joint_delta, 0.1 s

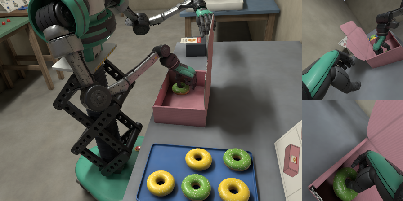R joints 22 16 -51 109 3 -77 37, 423 23 820, 0 -1 -100, 95 30 -1, 23, tips 15 20 124, 15 74 125, 6 43 71, -10 41 61, -22 40 55. L joints 18 34 10 94 96 -87 -64, 476 258 983, 18 -47 -86, -29 81 -50, 50, tips 15 -14 124, 21 -79 125, 4 -79 126, -13 -80 122, -28 -82 109. Torso joints 294. Base. Camera 571 -962 1442, -26 78 -56, 96 25 -10

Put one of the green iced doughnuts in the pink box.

R500500500500500500500501t500499500i500501500m500501503r500500502l501499502 L500500500500500500500499t500500500i500499501m500500500r500499500l500501500 B500500500
